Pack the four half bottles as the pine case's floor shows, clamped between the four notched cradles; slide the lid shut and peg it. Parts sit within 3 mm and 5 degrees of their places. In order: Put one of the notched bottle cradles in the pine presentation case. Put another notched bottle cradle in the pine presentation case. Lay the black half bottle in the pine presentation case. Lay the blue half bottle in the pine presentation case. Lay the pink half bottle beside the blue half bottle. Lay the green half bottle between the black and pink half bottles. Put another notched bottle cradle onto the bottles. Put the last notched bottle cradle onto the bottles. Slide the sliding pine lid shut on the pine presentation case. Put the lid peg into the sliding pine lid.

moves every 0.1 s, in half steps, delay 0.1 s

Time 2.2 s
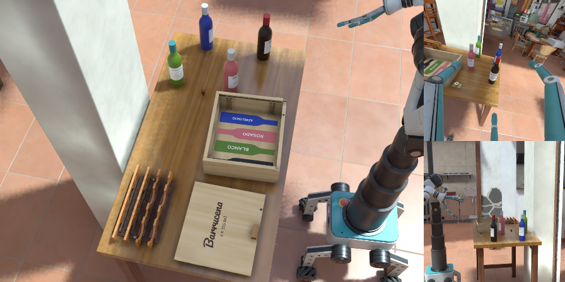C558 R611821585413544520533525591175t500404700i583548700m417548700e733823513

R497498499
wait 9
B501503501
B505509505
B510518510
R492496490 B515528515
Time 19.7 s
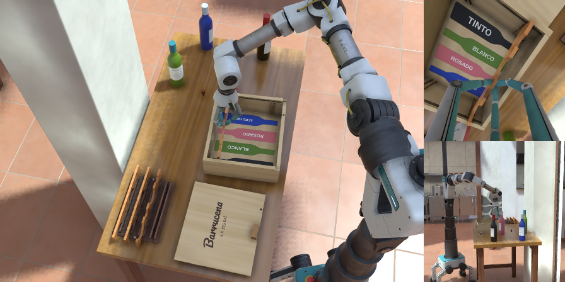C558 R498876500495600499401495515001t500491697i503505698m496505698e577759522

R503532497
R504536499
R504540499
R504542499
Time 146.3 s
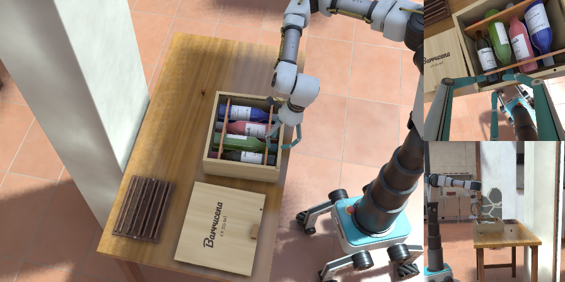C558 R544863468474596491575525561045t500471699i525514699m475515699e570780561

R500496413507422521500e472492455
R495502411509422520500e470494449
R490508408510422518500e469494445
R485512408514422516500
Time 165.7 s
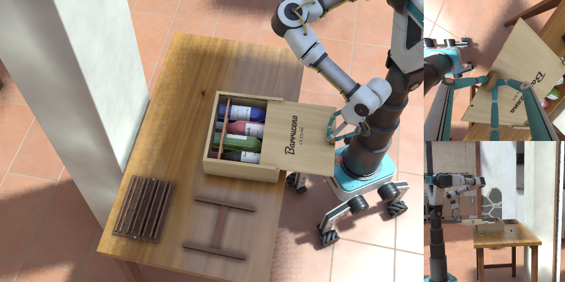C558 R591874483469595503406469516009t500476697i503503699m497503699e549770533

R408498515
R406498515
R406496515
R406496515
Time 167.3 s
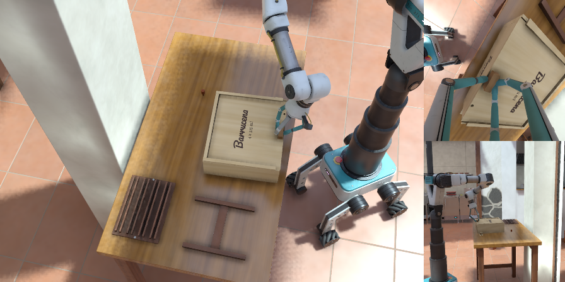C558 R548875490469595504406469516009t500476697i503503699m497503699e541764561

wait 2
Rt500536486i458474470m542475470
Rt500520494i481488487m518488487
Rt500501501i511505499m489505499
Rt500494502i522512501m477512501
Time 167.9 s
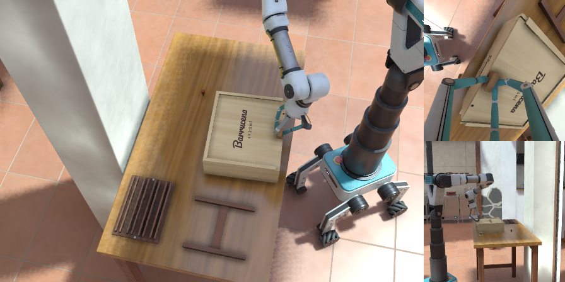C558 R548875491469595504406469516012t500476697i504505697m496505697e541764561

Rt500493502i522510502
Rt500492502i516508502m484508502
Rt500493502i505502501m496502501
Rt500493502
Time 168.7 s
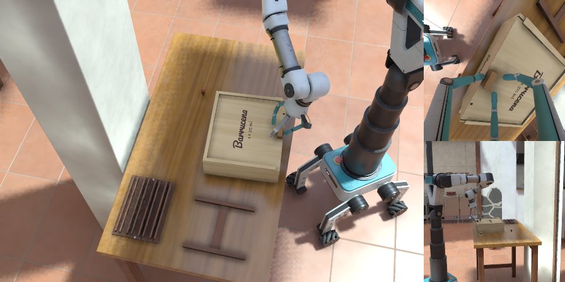C558 R547872491468595504407468516048t500467701i525515700m475514700e541762562

R446454552494484500500t500508499i495497500m505497500
R415466578492480501500t500509498i495497498m505497498
R391476596492478503500t500519495i488493495m512493495
R371484610493480504500t500529494i488493495m512493495
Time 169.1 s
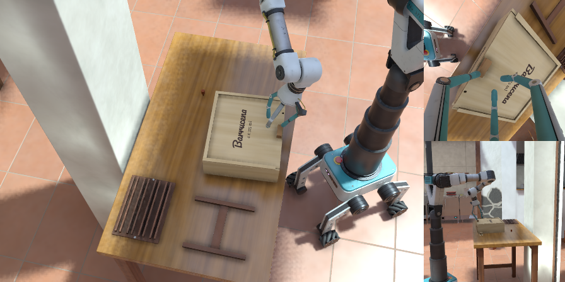C558 R538866500470595496405470508045t500451702i517509698m484509698e541758581

R362480611492482507500t500534494i490495497m510494497
R378482607493484504500t500512497i491495498m509495498e537490638
R384476599493490504500t500494504i511506505m489506505
R384474595495496504500t500492504i513507505
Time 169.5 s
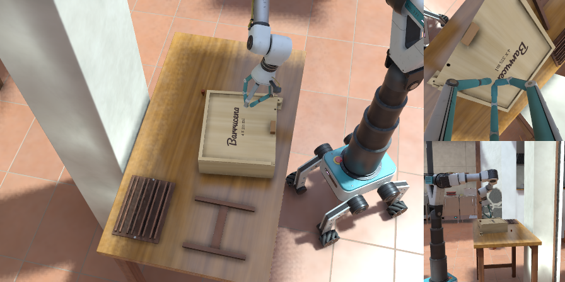C558 R516863517468594489405468501008t500485696i508504696m493504696e546756605

R381476591496504501500
R379482592500510500500
R381494590502518495500m499501500
R386512588506524487500
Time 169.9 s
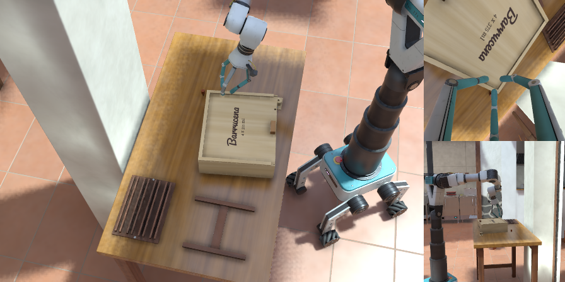C558 R496861532468594489405469505031t500478700i519511699m481511700e550758615

R398540584510526480500
R412568577511522471500e477546457
R432588566510514467500e474560443
R451598555507506466500
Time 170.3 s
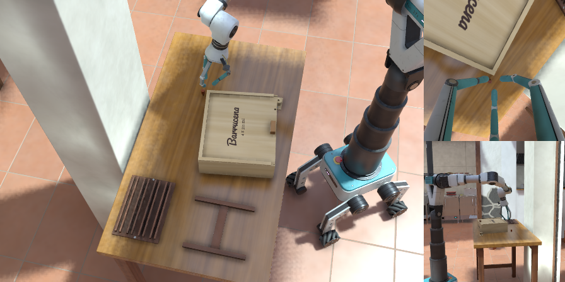C558 R481870546482598498403483515032t500478700i519511699m481511700e547764610

R470592542504500469500
R483576531502496476500
R492550520500496483500
hold
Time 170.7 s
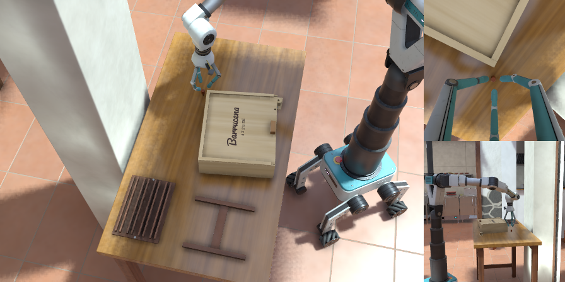C558 R478884552498600500401498514032t500478700i519511699m481511700e545775602

R501510504
hold
hold
hold
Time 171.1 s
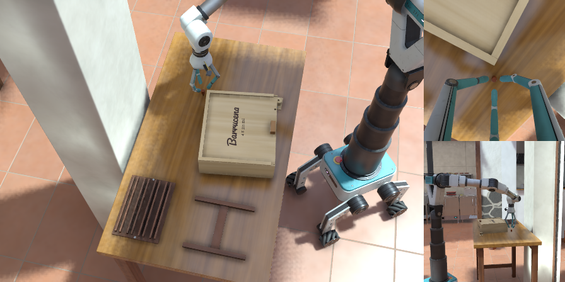C558 R478886552500600500401500514032t500478700i519511699m481511700e545776600

R503508501
R503518503
R503530503500498500500
R503536501
R504534501
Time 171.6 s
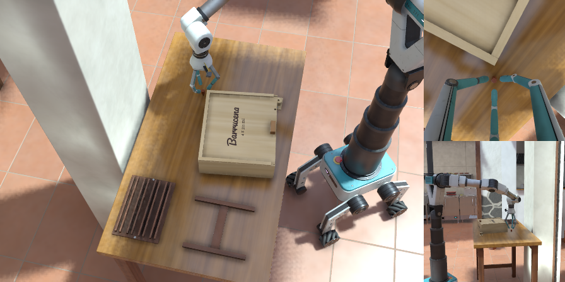C558 R478889553500600500401500513032t500478700i519511699m481511700e545779599

R504528501
R504516501
R504506499
hold
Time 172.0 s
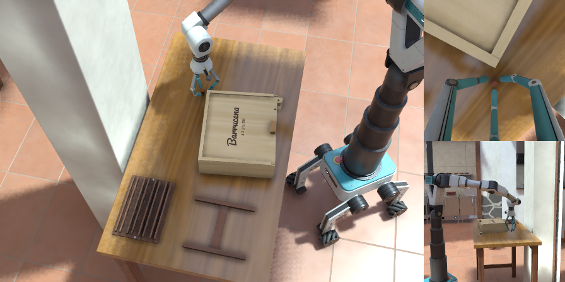C558 R478894553500600500401500513032t500478700i519511699m481511700e545781598

Rt500503500i498499500m503498500
Rt500505500i496498500m505497500
Rt500505500
Rt500505500i496498500m505497500
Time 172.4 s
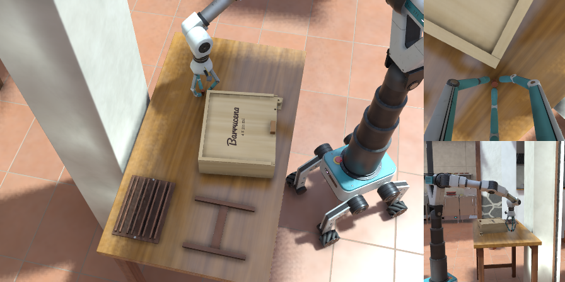C558 R478894553500600500401500513023t500482700i516509699m485509700e545781598

Rt500505500i496498500m505497500
Rt500505500i496498500m505497500
Rt500505500i496498500m505497500
Rt500502500i500500501m501500500
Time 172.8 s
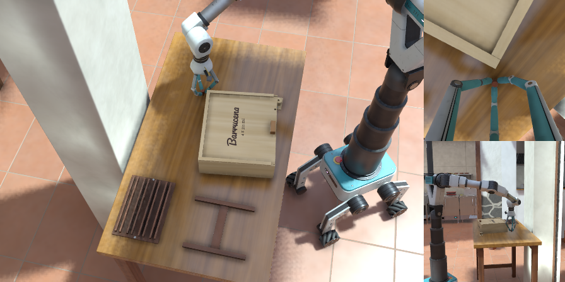C558 R478894553500600500401500513013t500488700i513507700m489506700e545781598

Rt500506497i493496497m508495496
Rt500512495i484491493m516491493
Rt500516494i478487490m521487490
hold
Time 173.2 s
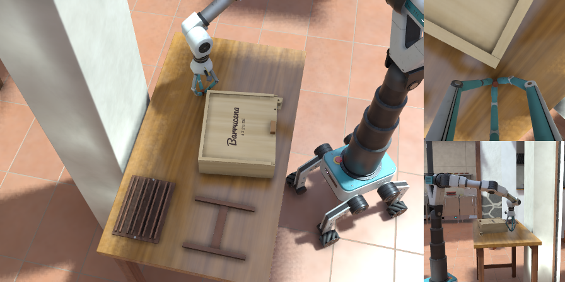C558 R478894553500600500401500513010t500489699i512507699m491505699e545781598

hold
Rm520489491
R504494499
R506480498
R512460498501502504500
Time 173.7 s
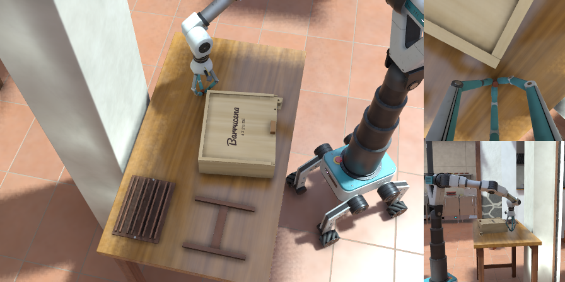C558 R478894553500600500401500513010t500490699i511507699m491506699e545781599

R526440495501502508500
R542424492502502512500
R563416487501504516500e519430568
R581412483500506519500e525422572
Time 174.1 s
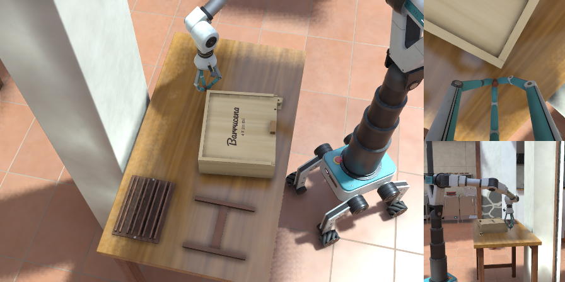C558 R482883552494600501401494514010t500490699i511507699m491506699e546772607

R598408479498508524500e532426576
R610406475496508525500
R618408468494510525500
R624410462489512525500
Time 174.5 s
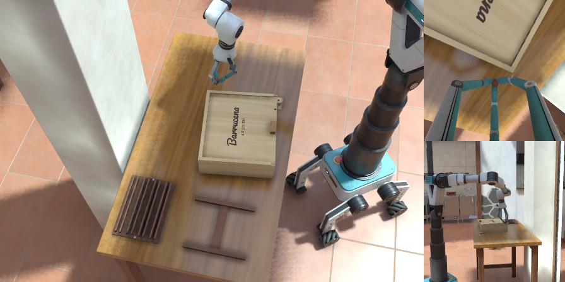C558 R497869548479598500404480519010t500490699i511507699m491506699e552760619

R630420453486512520500
R632434446482512515500
R633456437481510506500
R630478428482506498500e499494496
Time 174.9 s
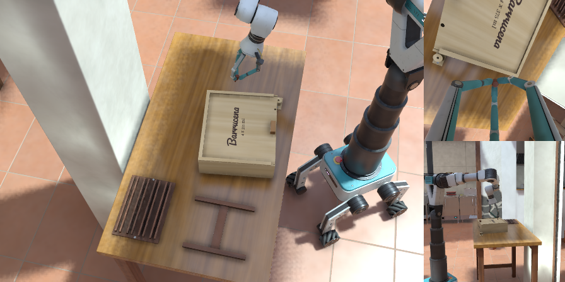C558 R517857540469595492408472527010t500490699i511507699m491506699e557756626

R623504420489500487500e478498467
R614524414498492475500e461502437
R602540414508486468500
R588548417515480463500
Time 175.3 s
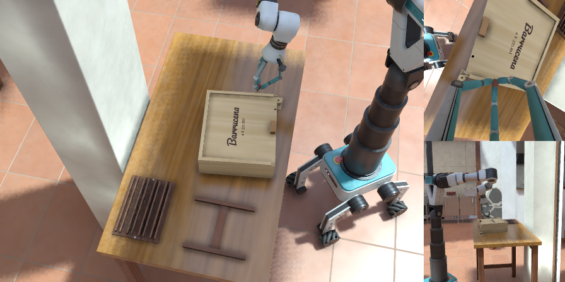C558 R537860527479597489405483526010t500490699i511507699m491506699e551756616

R571544429518480466500
R553536446518482473500
R535522467513488483500
hold
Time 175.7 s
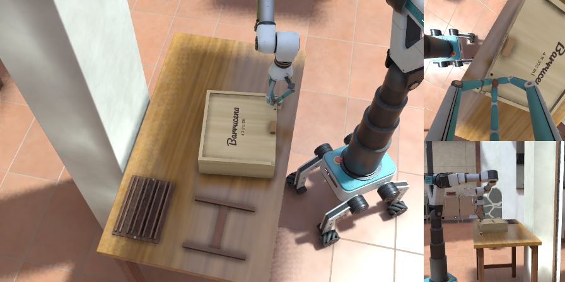C558 R547867518496600498401497515010t500490699i511507699m491506699e544759600

hold
hold
hold
hold
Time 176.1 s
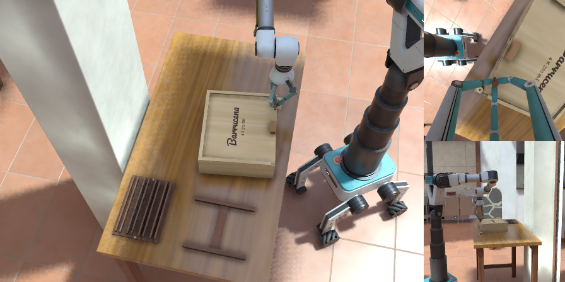C558 R548867517498600499401498514010t500490699i511507699m491506699e544759599

R502500499
R502502499t500514495i478488490m521490491
R502506499
R502508499502500499500
R502510499
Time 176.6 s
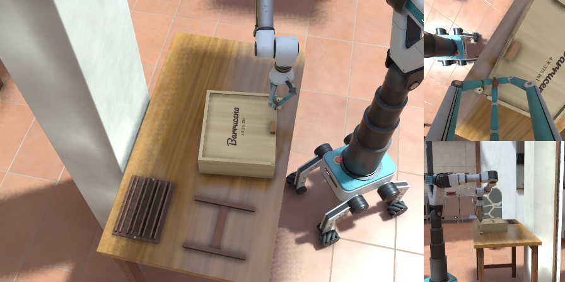C558 R548868517498600499401498514010t500490699i511507699m491506699e544760599

R502512499
R502512499
R502512499
R504512499
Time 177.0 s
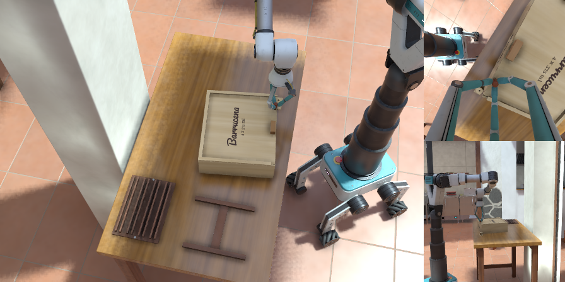C558 R548871518498600500401498514010t500490699i511507699m491506699e544761598

R503512497
R503512497
R501512497
R502512499
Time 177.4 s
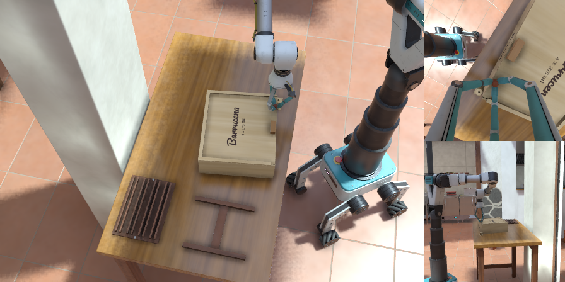C558 R548873517498600500401498514010t500490699i511507699m491506699e543762597

R504512499
R504510499
R504508499
R502506499
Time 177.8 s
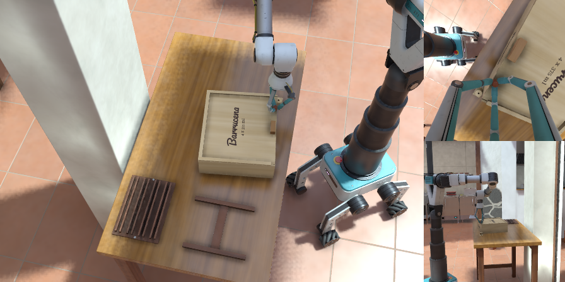C558 R548875517498600500401498514010t500490699i511507699m491506699e543763597

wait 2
Rt500510496i484491493m516492493
Rt500503499i494497498m505497498
Rt500499500i501500500m499500500
Rt500499500i501501500m499501500
Rt500498500i501501500m499501500
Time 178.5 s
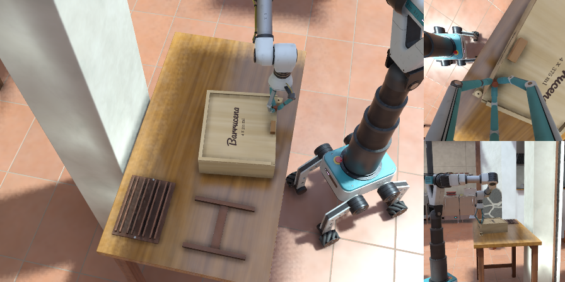C558 R548875517498600499401498514013t500488699i513508699m490506699e543764597

Rt500498500i502501500m498501500
Rt500494500i505503500m494504500
Rm492505500
Rt500496500i502501500m492505500
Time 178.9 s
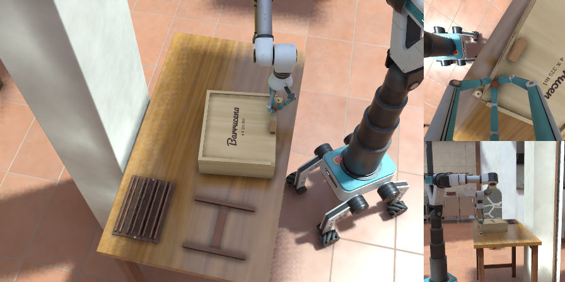C558 R548876518498600500401498514022t500483699i516510699m486508699e543764597

hold
R504496499t500499501m497501501
R504484499
R506470500m500500501e503478509
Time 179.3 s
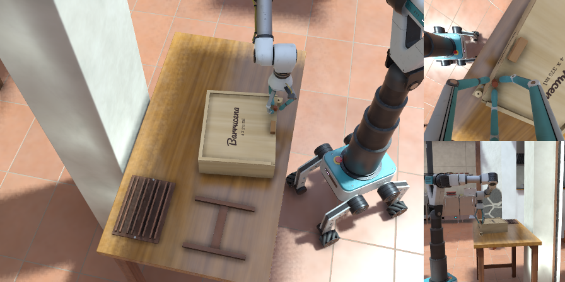C558 R548875518498600500401498514029t500480699i517510699m480512699e543764597

R515450506496500506500m502499500e509468526
R525434512493500511500t500496500i503501501m500500499
R542422524488500519500t500491500i508504501m495503500
R553416532484500527500t500486500i512507500m490506500
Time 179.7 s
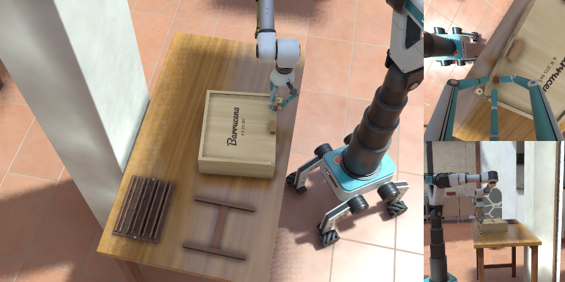C558 R550868519494600497401495514031t500478700i519511700m480511699e545757602

R564416537481500530500t500484499i515508499m486508500
R566418539479500532500t500488500i511507500m489507500
R560428534483500529500t500493500i507504500m493504500
R550442529485500524500
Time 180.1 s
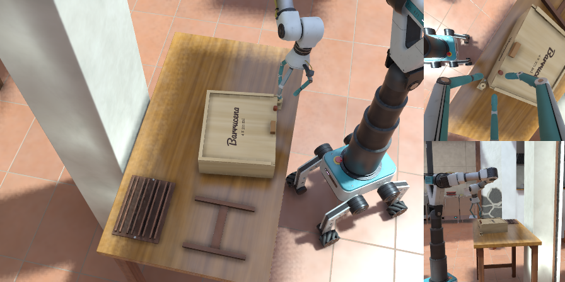C558 R558854524478597486403480515067t500460700i534520700m466520700e550752614

R533462516491500516500
R518480509
hold
R504496499
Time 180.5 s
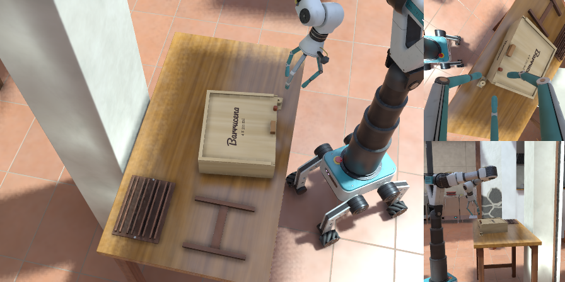C558 R562848527470593481405473517070t500459700i536521700m464521700e552750617

hold
hold
hold
hold
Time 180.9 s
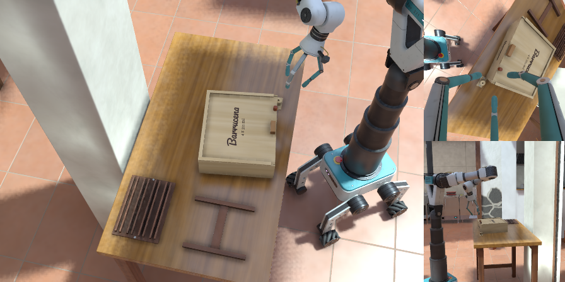C558 R562848527469593481405472517070t500459700i536521700m464521700e552750617

hold
hold
hold
hold
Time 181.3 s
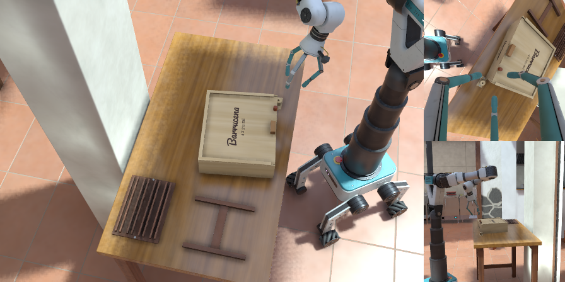C558 R562848527470593481405472517070t500459700i536521700m464521700e552750617

done
